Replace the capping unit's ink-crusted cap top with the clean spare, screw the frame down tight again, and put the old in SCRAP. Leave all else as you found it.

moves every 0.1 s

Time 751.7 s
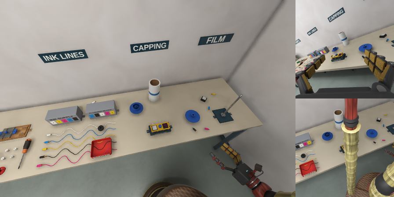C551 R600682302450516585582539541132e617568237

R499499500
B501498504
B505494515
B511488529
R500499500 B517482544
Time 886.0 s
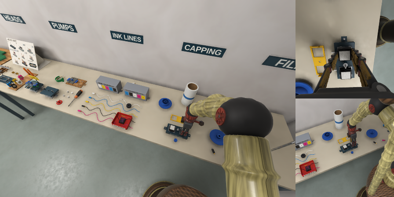C552 R570720346501600498467499405047e559567285

R501500498503500501500
R501500498
R501500498
hold
hold
R501499498500500500511
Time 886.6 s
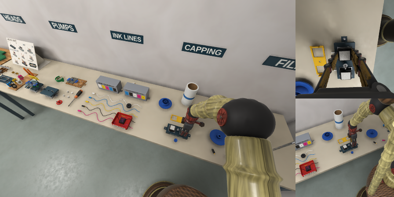C552 R570720346500600500468500405047e560567284

hold
hold
hold
hold
hold
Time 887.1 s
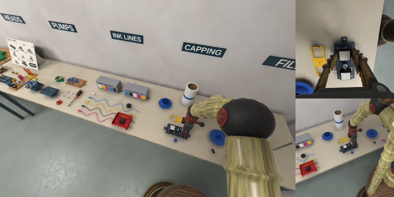C552 R570721345500600500468500405053e560567284

R500497498
R500492499
R500486499
R500478503
R500474508
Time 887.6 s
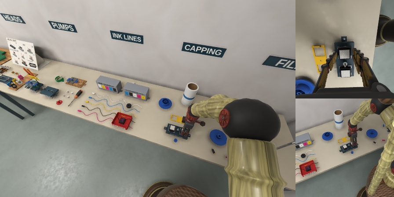C552 R570716345500600500468500405058e559564281

R500476522
R500483536
R499491546
R499499549
R499507543
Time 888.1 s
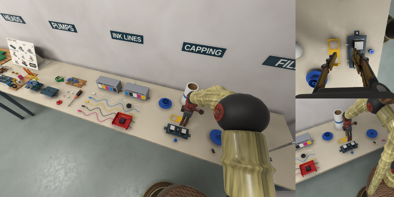C552 R570709364500600499468499405058e559568289

R499513535
R500518523
R500519513
R500516504
R500510501
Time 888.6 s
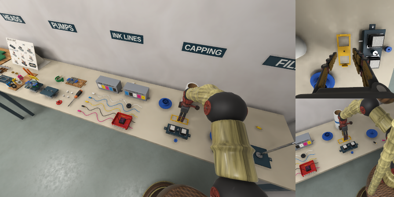C552 R569718375500600499468499405058e559578298

R501504499
hold
R500499498
hold
hold
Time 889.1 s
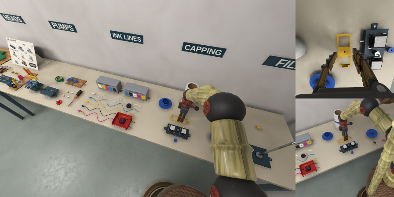C552 R569720376500600500468500405058e559579299

hold
R501503499500501500508
R501509499
R500515499
R500517500
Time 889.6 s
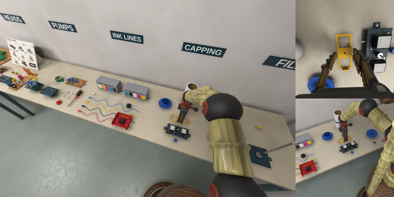C552 R569725376500600500467500406060e559582301

R500514500
R500508499
R500502499
hold
hold
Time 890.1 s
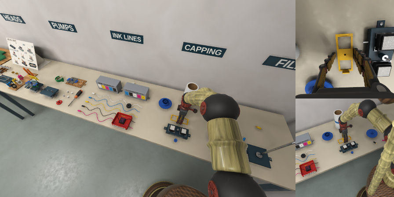C552 R569728377500600500467500406066e560585303

hold
R500500499500500500490
R500500499500500500490
R500500498500500500490
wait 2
R500500498500500500490
R500500498500500500492
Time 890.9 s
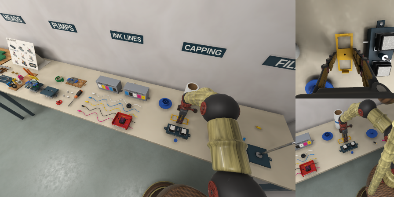C552 R569728377500600500467501406058e560584303

hold
hold
R500500498500500500490
hold
hold
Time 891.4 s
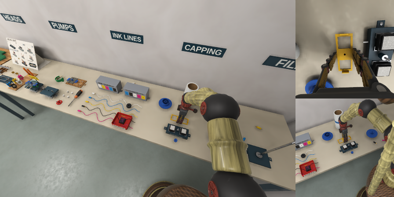C552 R569728377500600500467501406057e560584302

R500496499
R500489499
R500475497
R499460493
R495456482
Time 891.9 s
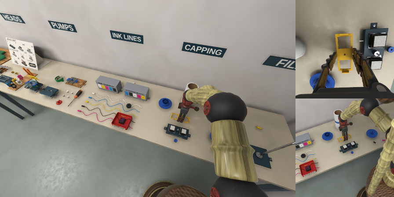C552 R569717374500600501467501406057e559578298

R490462469
R486476458
R485488454
R486498455
R488501463
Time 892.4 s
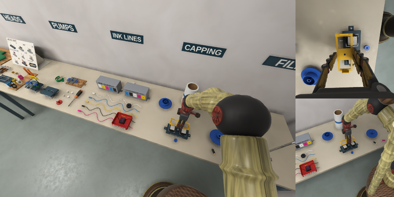C552 R562710355501600501467501406057e555564284

R492504473
R495505483499499501500
R498505491
hold
hold
